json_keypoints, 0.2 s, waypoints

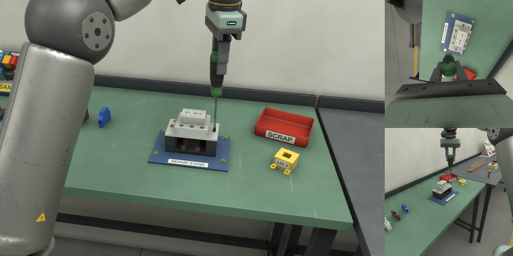R 537 -236 256, 0 0 -100, 94 33 0, 31. Camera -161 -262 535, 84 9 -54, 14 -99 4
{"arm": {"points": [536.3, -235.3, 376.4, 512.8, -244.0, 256.3, 560.9, -227.2, 256.5]}}

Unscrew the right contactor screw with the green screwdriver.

{"arm": {"points": [570.9, -237.7, 381.9, 552.2, -228.4, 261.9, 589.9, -247.2, 261.9]}}
